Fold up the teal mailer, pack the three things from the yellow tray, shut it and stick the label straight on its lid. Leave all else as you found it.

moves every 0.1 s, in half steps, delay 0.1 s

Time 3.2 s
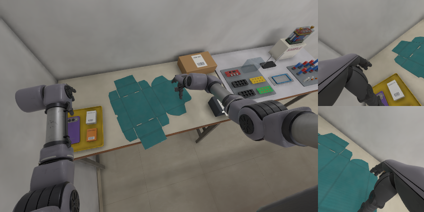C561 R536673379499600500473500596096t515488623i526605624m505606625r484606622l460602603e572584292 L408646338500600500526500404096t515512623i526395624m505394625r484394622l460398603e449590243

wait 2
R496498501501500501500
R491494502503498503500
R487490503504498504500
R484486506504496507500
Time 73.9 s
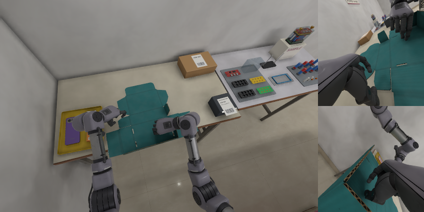C561 R508697324468590529409479463009t515530623i522564626m505544574r489540566l473538559e559678246 L452693337512599512433517428024t516481609i523427610m505457573r489460565l473463559e459658242

Lm500500501
hold
hold
L501524499
L501546499
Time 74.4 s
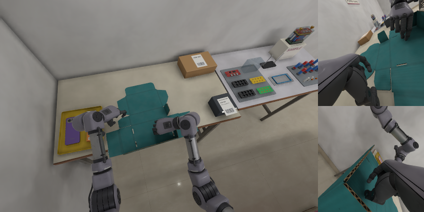C561 R508697324468590529409479463009t515530623i522564626m505544574r489540566l473538559e559678246 L452693337512598513433517428025t516481608i523426610m505457574r489460566l473463560e459658242

L503548500
L507536502
L517520504
Rt501475502 L525506504
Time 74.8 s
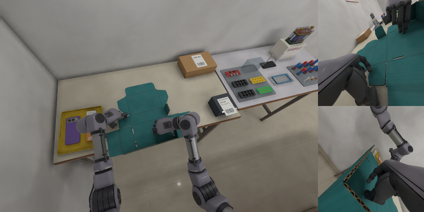C561 R508697324468590529409479463009t515530624i522564626m505544574r489540566l473538559e559678246 L452702338512599512433517428025t516481608i523426610m505457574r489460566l473463560e460658242

L521504503
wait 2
L509504498
Rt502478503 L510502499t502498500
L510492499
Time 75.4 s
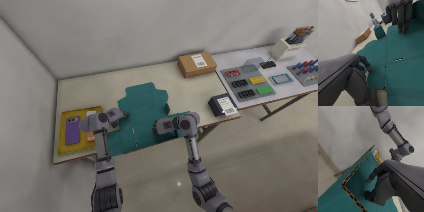C561 R508697324468590529409479463011t515528624i522564626m505544574r489540566l473538559e559678246 L455702338511599512433517428027t514483608i523426610m505457574r489460566l473463560e462659243

Rt503479503 L510480499t503497500
L513474499
L513474499t503496499
L513486499t504495499
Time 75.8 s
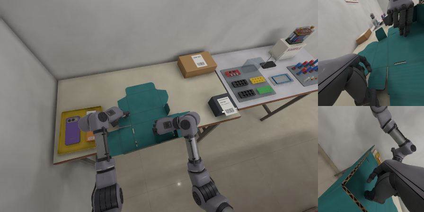C561 R508697324468590529409480463010t515529625i522564626m505544574r489540566l473538559e559678246 L455698339511599513433517428028t514484609i523426610m505457574r489460566l473463560e462658243

Rt503479501
Lt504494499
hold
Rt503480502 L510498499t504493499
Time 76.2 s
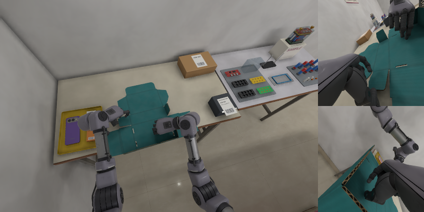C561 R508697324468590529409480463010t515529624i522564626m505544574r489540566l473538559e559678246 L456696339511599512433517428028t515484609i523426610m505457574r489460566l473463560e462658243

Rt503481502 L520482501501502499500
L530466503504504499500t503493499
Rt504482503 L542462505506508498500
L549468507507510499500t503493499
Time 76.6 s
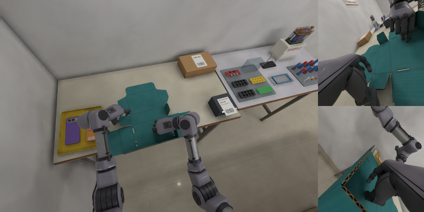C561 R508697324468590529409480463011t515528623i522564626m505544574r489540566l473538559e559678246 L458692339512598514432518429027t516483608i523426610m505457574r489460566l473463560e463658243

Rt504483503 L555478508510512499500
L559488506513512499500t502495501
L560498508514512498500t500498501
L558506508516514497500t500501502
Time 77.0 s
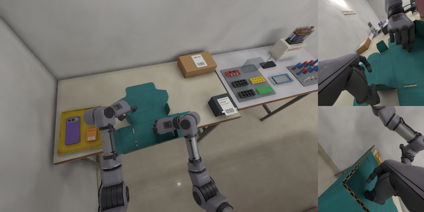C561 R508697325468590529409480463009t515530624i522564626m505544574r489540566l473538559e559678246 L468685342513597520426523437020t518476606i523426610m505457574r489460566l473463560e468658245

L553516506516514497500t499504502
L548526506514514495500t499505502
L537538502513514494500t498506502
L525542502512512492500t498505501
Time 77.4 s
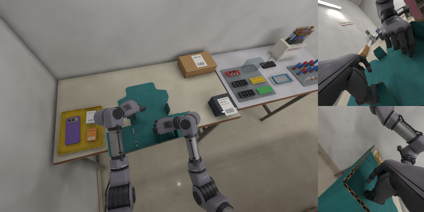C561 R508697325468590529409480463009t515530624i522564626m505544574r489540566l473538559e559678246 L480687345518594529420531448021t517477608i523426610m505457574r489460566l473463560e473660244

L517542501510510491500t498504501
L514540501510508491500t499503500
L510526499506506495500
L504504496t500501499
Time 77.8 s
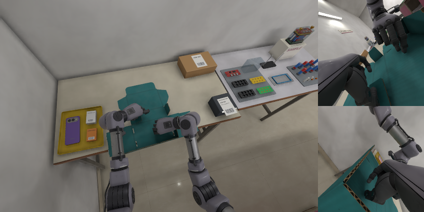C561 R508697324468590529409480463009t515530624i522564626m505544574r489540566l473538559e559678246 L484696346526590536419540458026t515482609i523426610m505457574r489460566l473463560e472660244

L500474497497498505500
L497450497494498511500t500499500
L488434495492500515500t500499500
Rt505482503 L472430493490502519500
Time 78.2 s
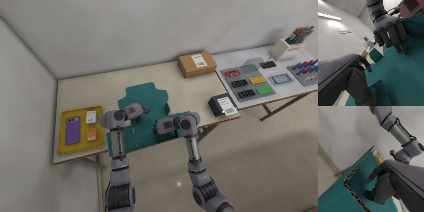C561 R508697324468590529409480463009t515530624i522564626m505544574r489540566l473538559e559678246 L484691346523591534417537457027t515483608i523426610m505457574r489460566l473463560e473659244

L448434487486504523500t500499500
Rt505481503 L430436484486508526500
L434452486487510522500
L453464489490508516500
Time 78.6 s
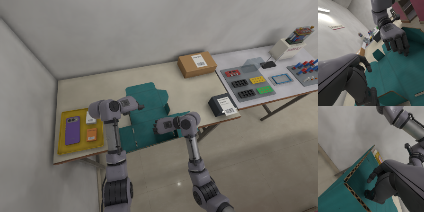C561 R508697325468590529409480463008t515531624i522564626m505544574r489540566l473538559e559678246 L473676343508596525411518458026t515482609i523426610m505457574r489460566l473463560e470650249

Rt504481502 L475482493
hold
hold
hold
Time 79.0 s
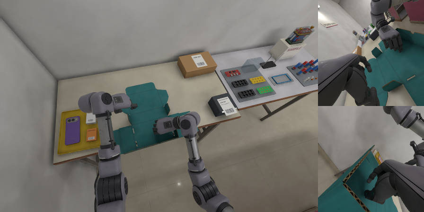C561 R508697325468590529409480463009t515530624i522564626m505544574r489540566l473538559e559678246 L466671342501598521409510461026t515482609i523426610m505457574r489460566l473463560e467644251

Lt500500501i500499502
Rt504480502 Lt500504507i500493509
Lt500514514i501482515
Lt500525513i502476512
Lt500523507i501482505
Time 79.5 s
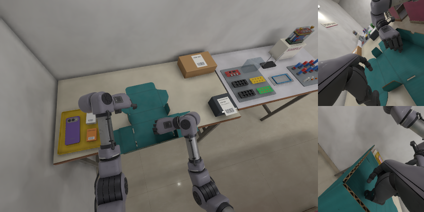C561 R508697325468590529409480463009t515530624i522564626m505544574r489540566l473538559e559678246 L466671342501598521409510461043t515491620i524411624m505457574r489460566l473463560e467644252

Li501490499
Rt504481503 Lt500506499
Lt500503499
hold
Lt500499500i500501500
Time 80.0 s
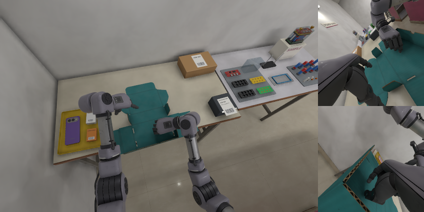C561 R508697325468590529409480463009t515530624i522564626m505544574r489540566l473538559e559678246 L466671342501598521409510461070t515512623i526398625m505457574r489460566l473463560e467644252

L500512497499500501500t500495501i499504500
L500522497498500504500t500492501i499506500
L503528497t500490501i499506499
L503528497500500503500t500490500
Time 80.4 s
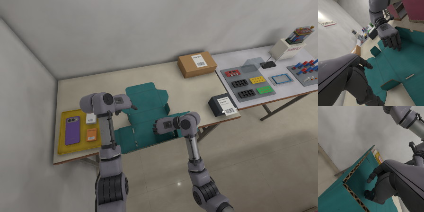C561 R508697325468590529409480463009t515530624i522564626m505544574r489540566l473538559e559678246 L466674342500598521408508461059t515505624i525405627m505457574r489460566l473463560e467644251

L503530497498500504500t500490500i499506499
L503530497t500490500i499508500
L503528497499498501500t500489500i499510500
L500528497497498503500t500489500i499510500
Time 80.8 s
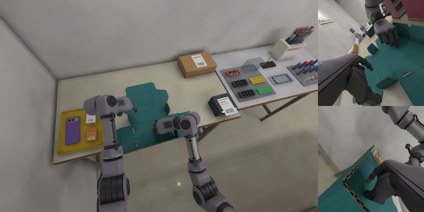C561 R508697325468590529409480463009t515530624i522564626m505544574r489540566l473538559e559678246 L466680342498598520408506460042t515492624i524414626m505457574r489460566l473463560e469645251

L501528499498500504500t500489500i499510500
Rt504480502 L501526499t500491500i499510500
L503528497500500503500t500494500i499505500
L502526496t500499500i500504500
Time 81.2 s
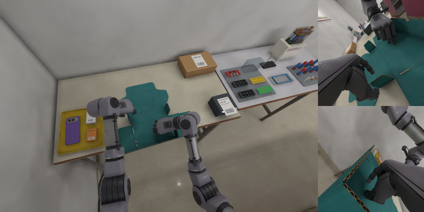C561 R508697325468590529409480463009t515530624i522564626m505544574r489540566l473538559e559678246 L466686342496598519408504460023t515480624i523427626m505457574r489460566l473463560e469646251

L503518497499500501500t500502500
Lt500496499i499507498m500500499r500500499
Lt500499500i500501500m500500499r500501500
Lt500498500m500499500r500500501
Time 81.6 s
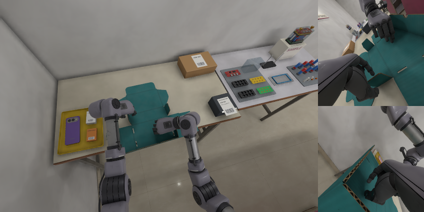C561 R508697325468590529409480463009t515530624i522564626m505544574r489540566l473538559e559678246 L466689342495598518408502460018t515478624i522433625m505457574r489460566l473463560e470646251

Lm500500501r500500501
Li500499500
hold
L499502496
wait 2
Rt504481503
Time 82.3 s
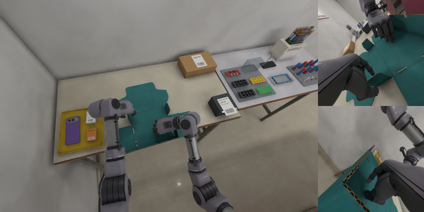C561 R508697325468590529409480463009t515530624i522564626m505544574r489540566l473538559e559678246 L466689342495598518408502460019t515477624i523430626m505456575r489460567l473463560e470647251

hold
Lt500497500i500503500
Lt500495500i499505500
Li500505500
Lt500496500i500505500
Lt500496500i500505500
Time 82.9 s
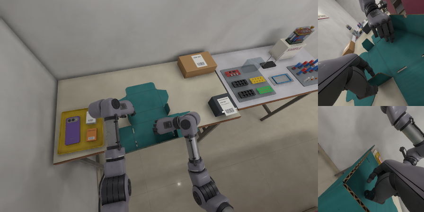C561 R508697324468590529409480463009t515530624i522564626m505544574r489540566l473538559e559678246 L466689342495598518408502460012t515473624i522435626m505456575r489460567l473463560e470647251

Lt500496500i500505500
Lt500496500i500506500
Rt504480502 Lt500496500i500506500
Lt500496500i500506500
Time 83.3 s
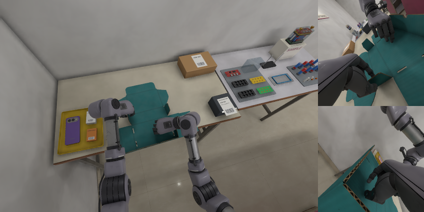C561 R508697324468590529409480463009t515530624i522564626m505544574r489540566l473538559e559678246 L466689342495598518408502460004t515468624i521442626m505456575r489460567l473463560e470647251

Lt500496500i500506500
Lt500496500i500506499
Lt500496500
L508496491t500499500
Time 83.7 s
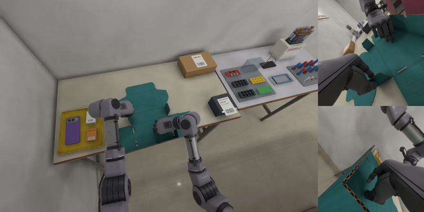C561 R508697324468590529409480463009t515530624i522564626m505544574r489540566l473538559e559678246 L466689342495598518408502460000t515464625i521448626m505456575r489460567l473463560e470647251

L520486480501500501500t501492497i499509497m500500498r500500498l500500499
L528482465504500502500t502483493i499517492m500500497r500500497l500500497
L525486456504498499500t503477490i498522488m500500497r500500497
L521492452504498496500t503479491m500500497r500500497l500500497
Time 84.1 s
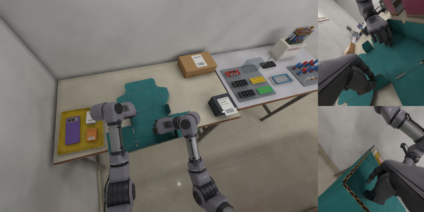C561 R508697325468590529409480463009t515530624i522564626m505544574r489540566l473538559e559678246 L470686338494598521409503460000t514462624i521450625m505456572r489460564l473462558e473654247

L522498449507500496500i498522489m500500497r500500497l500500498
L523504448509500495500t504480492m500500497r500500497l500500498
Rt501480503 L523514450510500494500m500500497r500500497l500500498
Rt500479503 L521526452507502493500
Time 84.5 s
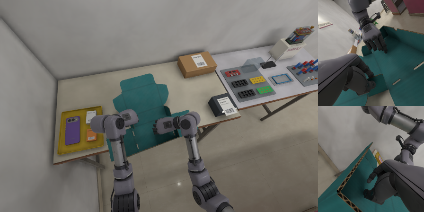C561 R508697324468590529409480463008t518530624i522564626m505544574r489540566l473538559e559678246 L473685328495596528409508458000t512461623i521449626m505456569r489460561l473462555e477668239

Rt498479503 L518536457502502493500t507480492m500500497r500499497l500499498
L516542467493500493500
Rt497479503 L513546478479500492500t508480492i498524488m500500497r500499498l500499498
Rt497479502 L508548488472502490500
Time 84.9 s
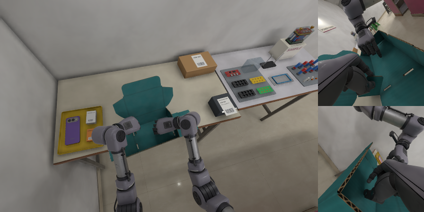C561 R508697324468590529409480463008t517531624i522564626m505544574r489540566l473538559e559678246 L476689321499595530410512458000t513461623i521449626m505456565r488459557l473462553e479676231

L503546495472502490500m500499498r500499499l500499499
Rt499478502 L500538497479502494500
Rt501479502 L500522497489502496500t502480492r500498499l500499499
hold
